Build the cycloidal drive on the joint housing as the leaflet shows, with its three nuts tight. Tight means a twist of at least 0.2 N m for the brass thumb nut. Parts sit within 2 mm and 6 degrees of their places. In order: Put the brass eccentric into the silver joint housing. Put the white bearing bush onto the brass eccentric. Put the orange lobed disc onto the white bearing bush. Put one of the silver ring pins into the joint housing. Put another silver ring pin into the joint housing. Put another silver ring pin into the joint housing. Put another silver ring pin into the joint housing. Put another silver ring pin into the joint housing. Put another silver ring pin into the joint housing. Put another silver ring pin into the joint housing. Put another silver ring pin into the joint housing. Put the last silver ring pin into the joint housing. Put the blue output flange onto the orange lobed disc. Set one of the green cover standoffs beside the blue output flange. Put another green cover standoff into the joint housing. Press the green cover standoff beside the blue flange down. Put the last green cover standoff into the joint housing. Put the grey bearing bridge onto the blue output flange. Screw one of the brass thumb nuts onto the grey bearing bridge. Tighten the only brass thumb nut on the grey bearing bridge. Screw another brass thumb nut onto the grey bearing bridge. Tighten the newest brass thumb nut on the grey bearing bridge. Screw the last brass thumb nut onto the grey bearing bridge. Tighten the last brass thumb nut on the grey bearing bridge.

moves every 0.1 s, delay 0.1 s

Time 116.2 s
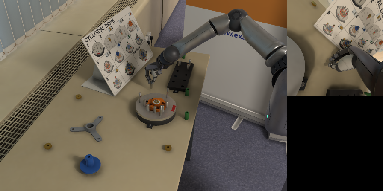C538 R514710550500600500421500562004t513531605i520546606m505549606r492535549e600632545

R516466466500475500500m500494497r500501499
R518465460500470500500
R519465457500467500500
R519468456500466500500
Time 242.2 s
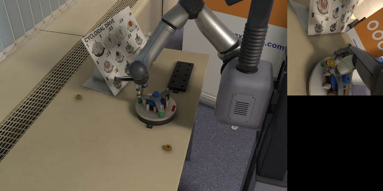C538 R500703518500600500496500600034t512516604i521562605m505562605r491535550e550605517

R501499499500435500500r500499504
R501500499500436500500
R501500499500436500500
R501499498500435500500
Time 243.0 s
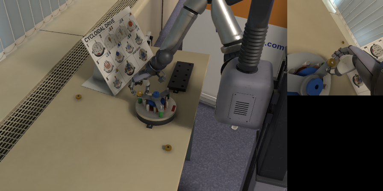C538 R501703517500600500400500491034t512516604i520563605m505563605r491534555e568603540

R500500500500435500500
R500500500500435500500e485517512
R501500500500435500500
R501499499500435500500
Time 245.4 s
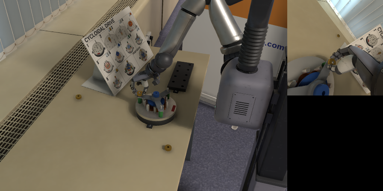C538 R500704517500600499415500553018t513524604i521554605m505556606r491535547e559600525

R501499500501567500500t501520493m500489495
R502499500500567500500t501521492
R502499500500567499500t501523492i498491497
R502499500499567499500t502525491i498490497m500487495
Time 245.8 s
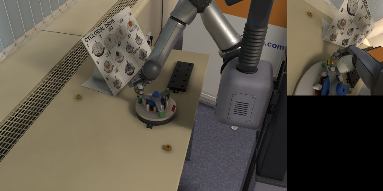C538 R500704518499600500483500599019t514523604i521554605m505555605r491536547e549605515

R502499499500567499500t502527489i498488496m500486494
R503499499500567500500
R503499498500563500500
R503498498500543500500t502526489i497489496
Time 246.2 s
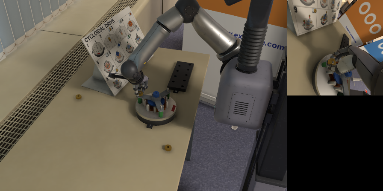C538 R500704518500600500562500578018t514524604i521554605m505556606r491536547e541614516

R502498498500521499500
Rt501525490
hold
hold
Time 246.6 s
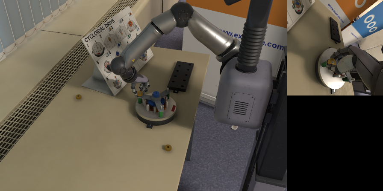C538 R500704518501600500582499557018t514524604i521554605m505556606r491536547e539616517

R502499498499496501500t500519494i498492498m499490496
R502499498499490501500t500506499i499497500m500496499
R502498498500472500500t500499500i500501500m500501500
R502499498500452500500t500498500i500502500m501502500
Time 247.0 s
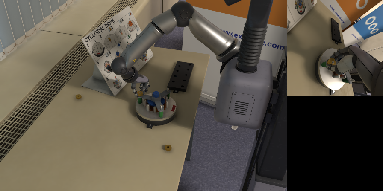C538 R500704518500600500574500567021t515522605i521555606m505556606r491536547e540615517

R502499498500439500500t499498500i500503500m500504500
R501499498500434500500t499497500i500504500m500505500
R501499499500434500500t498494500i500507500m500506500r500499504e526476504
R500499499500434500500i500505500m500504500
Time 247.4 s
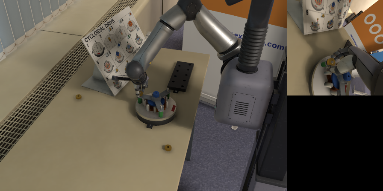C538 R500704518500600500507500600029t514519605i521560606m505561606r491536548e547607517

R501499499500434500500t498497500r500499504
R501499498500435500500r500499505
R501499498500435500500i499500500
R501499499500435500500
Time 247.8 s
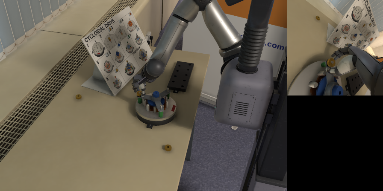C538 R500704518500600500432500573035t513516605i520563606m505563606r491534554e557601524

R501499499500435500500r500500502
R501500499500435500500
R501500499500435500500
R500499499500435500500
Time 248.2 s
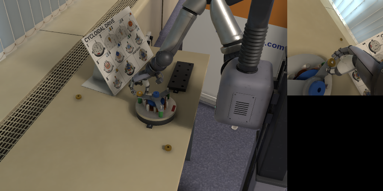C538 R501704517500600500400500501035t513516605i520563606m505563606r491534556e567602538

R500499499500435500500
R500500500500435500500
R501500500500435500500e484517511
R501500500500435500500
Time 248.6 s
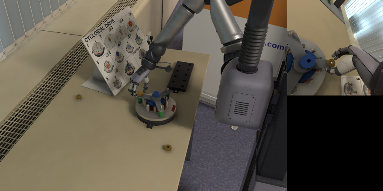C538 R500704517499600501431500428035t513516605i520563606m505563606r491534556e566607544

R501500499500435499500
R501500499500436499500t500505500i500495500m500495500e467523498
R501500499500436499500t500506500i500494500m500494500
R501499499499438499500t500506500i500494500m500494500
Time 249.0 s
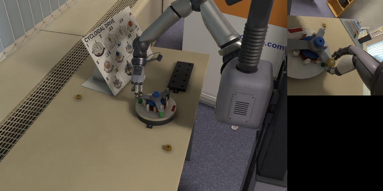C538 R501704518499600501504501400028t513519605i520559606m505560606r491534556e555615544

R501499499500453499500t500506500i500494500m500494500
R501500499500474499500t500502499i500499499m500499499
R501500498500510500500t501513496i499494498m500494497r500500499
R501500498500540500500t502524491i499488496m500489495r500500497e521486509
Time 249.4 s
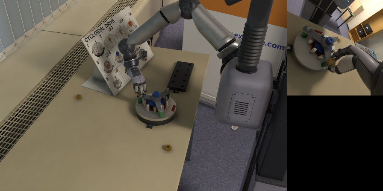C538 R500704518500600500540500408022t513522604i520556605m505556605r491534556e549619542

R501499499500560500500t503532486i498484495m499485494
R501498498500566500500m499486494
R501498498500567500500t504531486i497484494m499485493r500500498
R500498498500567500500t505531486m500485494r500500498e531476497
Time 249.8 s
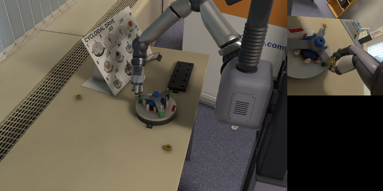C538 R501704518500600500456500410018t512524604i520554605m504554604r491534552e561611545

R500498498500567500500m500486494r500500498
R500498498500568500500r500500498
R500498499500568500500t505531486i498485495r500500498
R500498499500567500500t504530487i498486495m500487494r500501498e500489485
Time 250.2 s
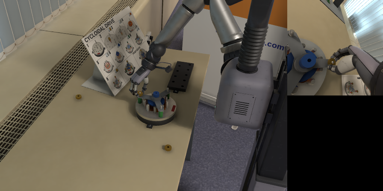C538 R501704518500600500407500463018t512523604i520554605m505554605r491534550e568604542

R500498499501567500500
R500499499501567500500t504528488i498486495m500488495r500501498
R500499499501567500500t504527489i498487495e474493455
R500498499501567500500r500501498
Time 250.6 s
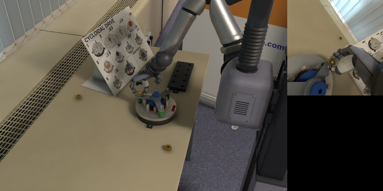C538 R500704518500600499410501545018t512523604i520554605m505554605r491535548e562601531

R501498499501567500500m500489495
R501499499501567500500
R500499499500567500500
R501499499500567500500
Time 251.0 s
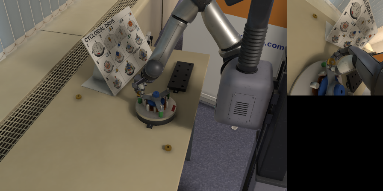C538 R500704518500600500473500596019t513523604i520554605m505554605r491536547e551604518

R501499499500567500500
R501499499500566500500
R501498499500566500500
R501498499500563499500e482523503
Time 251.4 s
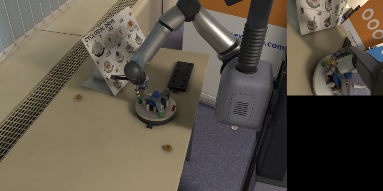C538 R500704518500600500553500585019t513523604i520555605m505554605r491536547e542612517

R501498499500544499500
hold
hold
hold
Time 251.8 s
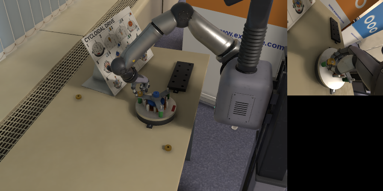C538 R500704518501600500581500558019t513523604i520555605m505554605r491536547e539616517

hold
R501498499500497501500t502515496i499493498m500494498
R501498499500491501500t500499500i500499500m500499500
R501498499500473500500t500498500i500501500m500501500
R501499499500454500500t500498500i500503500m500503500
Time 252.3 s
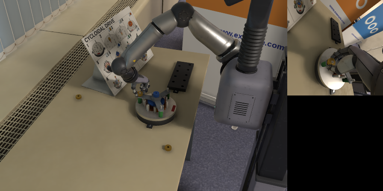C538 R501704518500600500577500564021t514522605i520555605m505555605r491536547e540615517

R500499499500441500500t499497500i500504500m500504500e518477496
R501499499500436500500t499494500i500507500m500507500r500499502
R501499499500435500500m500505500r500499504
R501499499500435500500t500497500i500503500r500499504
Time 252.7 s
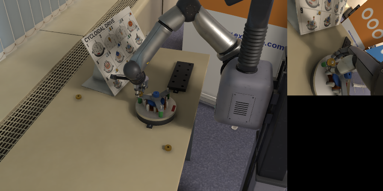C538 R500704518500600500516500599031t513517605i520561605m505560605r491535547e547607517

R500499499500435500500r500499505e528480514
R500499499500435500500r500499505
R501499498500435500500
R501499498500435500500
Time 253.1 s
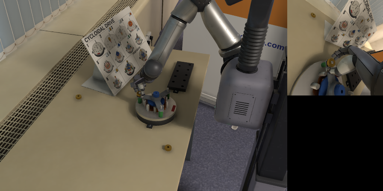C538 R500704518500600500439500580034t513515605i520563605m505562605r491534554e557601524

R501499499500435500500r500500501
R501500499500435500500
R501500499500435500500
R500500499500435501500
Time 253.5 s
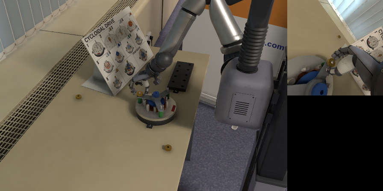C538 R501704517501600500401501511034t513515605i520563605m505562605r491534555e566602538

R500499500500435501500
R500500500500435500500e494514515
R501500500500435499500
R501500499500435499500
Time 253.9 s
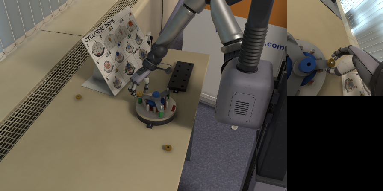C538 R500704517499600501424500435034t513515605i520563605m505562605r491534555e566607544

R501499499500436499500e472522503
R501499500500436500500t500505500i500496500m500496500
R501499499500435499500t500509500i500492500m500492500
R501500498500438499500t500509498i499496499m500496499e465522487
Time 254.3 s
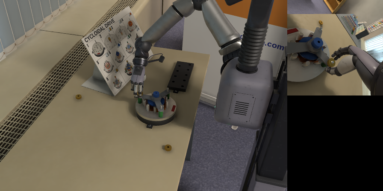C538 R501704518499600500494500400031t513517605i520561605m505561605r491534555e555615545

R500500498500453499500t500502500i500498500m500498500
R501500498499474499500i500496500
R501499498500508500500t499498500i500497500m500501500
R501499498500537500500t499499500i500495500
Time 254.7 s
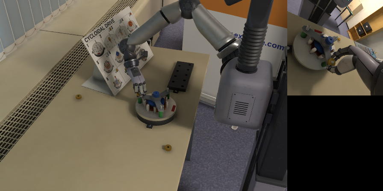C538 R500704518500600500544500410024t513520605i520556605m505557605r491534555e549619542

R501499499500555500500t500512497i499497499m500495498
R501499499500561500500t502521494i499492497m500490497r500500497e533478509
R500499499500562500500t503529489i498488495m499486495
R500499498500562500500t504529488i498486495m499487495
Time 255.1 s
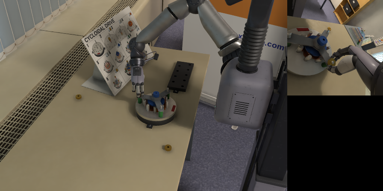C538 R501704518500600500481500402020t512523604i520554605m505555604r491534554e560612545

R500498498500562500500t504530487i497485495m499487494r500500498
R500498499500562501500i497486495r500500498
R500498499500562501500r500500498
R500498499500562500500r500500498e506487486
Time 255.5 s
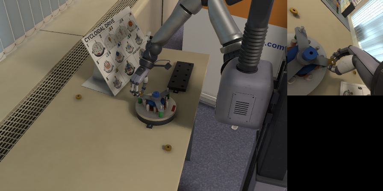C538 R501704517500600500418500443018t512523604i520554605m504554604r491534551e568605544

R500498499500562500500
R500499499501562500500r500501498
R500499499501561500500
R500498500501561500500
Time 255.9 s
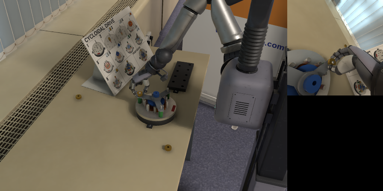C538 R501704517500600499401500517018t512524604i519554605m504555604r491534549e564602535

R500498500501562500500
R501499500501561500500t504527489i498487495m501489495r500501499
R501499499501552500500t504522492i499489496m501491496
R502499500500543500500t506525490i498488495m500489495r500501499
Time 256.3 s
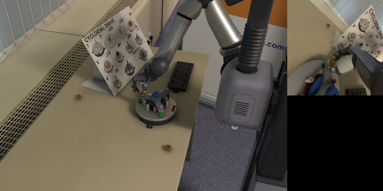C538 R500704517500600500446500584018t509524604i520554605m505556604r491536548e555602520

R502499500500536500500t507522492i498490496m500489496r500501499
R502498500500534500500t508525490i497488496m499487495
R502498500500534500500t509528488i497487495m499486494
R502498500500532500500t509529487i497485495m499484493
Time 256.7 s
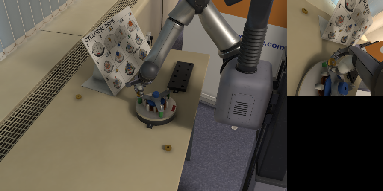C538 R500704517500600500482500598019t508524603i520554605m505556605r491537547e550605517

R502499499500522500500t511529487
R501499499500511500500m500487494
Rt512529487i497484494
hold
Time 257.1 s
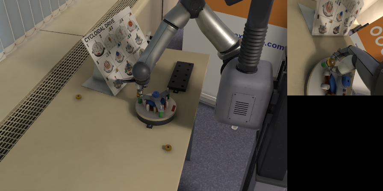C538 R501704518500600500506500600017t507525603i520555605m505554604r491537547e547607516

Rt514529487
hold
hold
R500498499
hold
Rt515529486i497483493
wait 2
Rt509516495i498491497m500494497
R500498500t499500500i499500500m500499500
Rt500498500i500501500m500501500
Rt500497500i500503500m500503500
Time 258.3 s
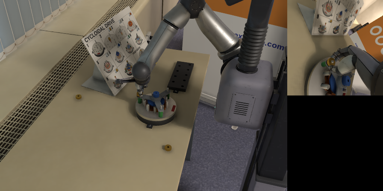C538 R501704518500600500506500600020t507523603i521556605m504555604r491537547e547607516

Rt501497500i500504500m500504500
Rt502494500i500507500m500507500r500499502
Rt504494501i499504501m501505501r500499504
Rt504496501i499503500r500499504
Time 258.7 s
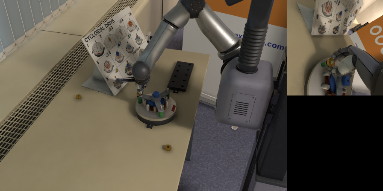C538 R501704518500600500507500600030t508518603i521561605m504560604r491536548e547607516

Rt504499501r500499505
Rm500501500r500499504
R501500499500497500500r500499504
R500500499500491500500r500499503
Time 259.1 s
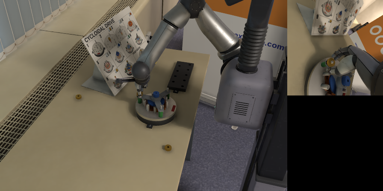C538 R501704518500600500506500600034t512516605i520563605m505562605r491535553e548607516

R500500499500490500500t501506500i500496500m500496500
R500499499500493500500
Ri500496500m500496500
Rt500505500i500496500m500496500
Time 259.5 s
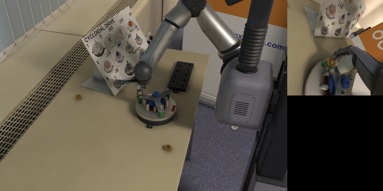C538 R501704518500600500497500600026t513521605i520559605m505559605r491534555e549606517

Rt500499500i500496500m500496500
Rt500499500i500496500m500496500
Ri500501500m500495500
Rt500508498i500497499m500498499
